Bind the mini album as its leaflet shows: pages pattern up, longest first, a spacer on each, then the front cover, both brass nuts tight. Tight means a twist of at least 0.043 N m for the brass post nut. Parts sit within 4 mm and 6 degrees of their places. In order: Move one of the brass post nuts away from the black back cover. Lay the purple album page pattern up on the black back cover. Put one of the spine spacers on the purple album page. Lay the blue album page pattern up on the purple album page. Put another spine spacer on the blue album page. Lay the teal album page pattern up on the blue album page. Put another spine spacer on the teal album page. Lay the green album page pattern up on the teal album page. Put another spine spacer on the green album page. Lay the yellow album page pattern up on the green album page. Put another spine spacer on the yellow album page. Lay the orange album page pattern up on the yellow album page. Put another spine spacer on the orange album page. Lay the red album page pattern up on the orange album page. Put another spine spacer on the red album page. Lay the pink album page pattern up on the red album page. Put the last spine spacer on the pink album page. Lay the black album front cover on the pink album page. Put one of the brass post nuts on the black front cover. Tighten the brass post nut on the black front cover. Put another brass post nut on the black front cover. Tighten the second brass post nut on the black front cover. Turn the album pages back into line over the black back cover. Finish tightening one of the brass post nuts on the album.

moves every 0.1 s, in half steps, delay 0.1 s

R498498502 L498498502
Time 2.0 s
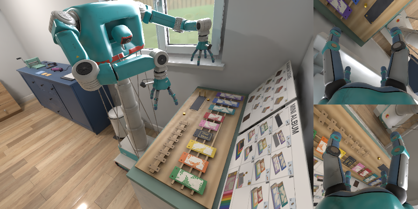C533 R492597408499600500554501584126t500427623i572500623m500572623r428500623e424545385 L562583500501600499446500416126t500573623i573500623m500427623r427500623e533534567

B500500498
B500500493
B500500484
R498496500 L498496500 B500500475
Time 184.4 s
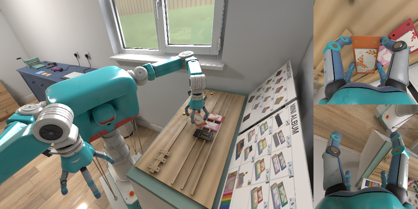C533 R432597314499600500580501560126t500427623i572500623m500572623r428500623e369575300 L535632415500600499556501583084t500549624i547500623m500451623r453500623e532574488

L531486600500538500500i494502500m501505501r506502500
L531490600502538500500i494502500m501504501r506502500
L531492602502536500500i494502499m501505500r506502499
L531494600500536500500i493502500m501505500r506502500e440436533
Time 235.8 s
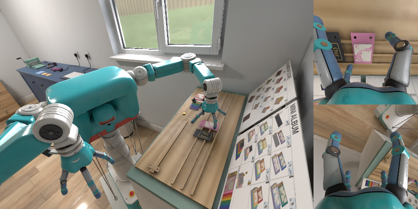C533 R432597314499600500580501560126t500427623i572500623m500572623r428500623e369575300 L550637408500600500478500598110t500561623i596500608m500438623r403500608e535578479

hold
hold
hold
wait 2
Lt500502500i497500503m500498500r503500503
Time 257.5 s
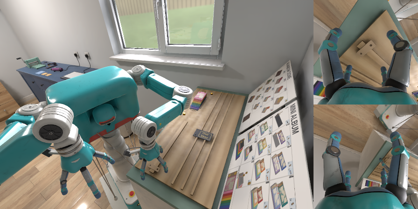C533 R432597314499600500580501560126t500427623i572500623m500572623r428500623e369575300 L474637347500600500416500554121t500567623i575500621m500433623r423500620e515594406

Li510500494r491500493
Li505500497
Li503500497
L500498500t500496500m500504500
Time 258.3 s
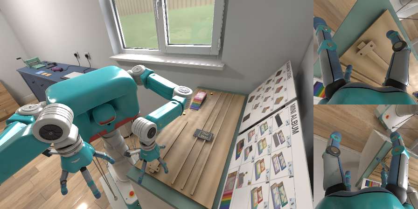C533 R432597314499600500580501560126t500427623i572500623m500572623r428500623e369575300 L474639347500600500416500554112t500563624i594500611m500437624r404500609e514595406

L500516502t500494500m500511500
L500512502t500495500m500512500
Lt500494500m500511500
L498500502t500493500m500505500
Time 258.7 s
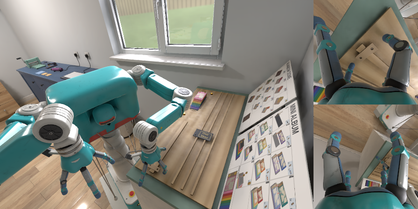C533 R432597314499600500580501560126t500427623i572500623m500572623r428500623e369575300 L474643347500600500416500554092t500555623i595500610m500450623r404500609e514597407

Lt500492500m500504500
Lt500492500
Lt500503500i501500499m500505500r501500500
Lt500502500i502500498r500500499
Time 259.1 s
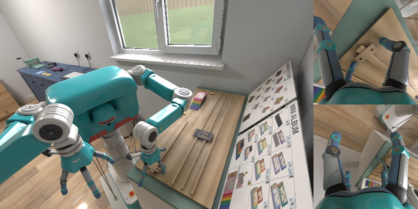C533 R432597314499600500580501560126t500427623i572500623m500572623r428500623e369575300 L474643347500600500416500554076t500545623i595500610m500456623r404500609e514597407

Lt500493500m500511500
Lt500488500i502500498m500505500
Lt500488500m500505500
Lt500499500
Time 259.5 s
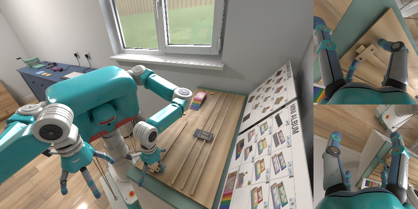C533 R432597314499600500580501560126t500427623i572500623m500572623r428500623e369575300 L474643347500600500416500554063t500540623i594500610m500464623r407500612e514597407

Lt500499499i501500499m500506499r498500498
Lt500496500i502500498m500503500r496500497
Lt500496499i502500498m500503499r497500497
Li501500499r498500498
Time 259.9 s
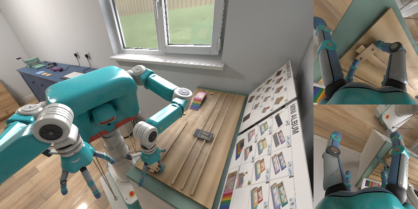C533 R432597314499600500580501560126t500427623i572500623m500572623r428500623e369575300 L474643347500600500416500554056t500536623i593500611m500467623r408500612e514597407

Lt500497499m500504499r499500499
Li500500499r499500499
hold
Li501500499
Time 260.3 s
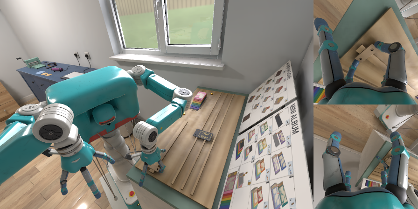C533 R432597314499600500580501560126t500427623i572500623m500572623r428500623e369575300 L474643347500600500416500554055t500535623i591500613m500467623r409500613e514597407

L500494500
L500486500
L501476504
L509474520
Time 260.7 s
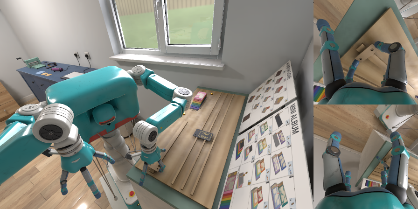C533 R432597314499600500580501560126t500427623i572500623m500572623r428500623e369575300 L474642347500600500416500554055t500535623i590500614m500467623r409500613e514597407

L523476538
L535484560
L547488576
L554490585e556496585
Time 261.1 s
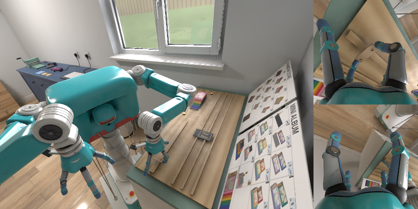C533 R432597314499600500580501560126t500427623i572500623m500572623r428500623e369575300 L480638357500600500416500554055t500535623i590500614m500467623r409500613e520596413

L555490591e553488591
L557488592
L557488592
L557488592500500502500
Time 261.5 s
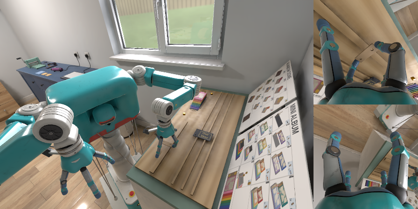C533 R432597314499600501580501560126t500427623i572500623m500572623r428500623e369575300 L492636376500600500416501554055t500535623i590500614m500467623r409500613e531594433

L555490591
L555490589
L555490589
L557488590
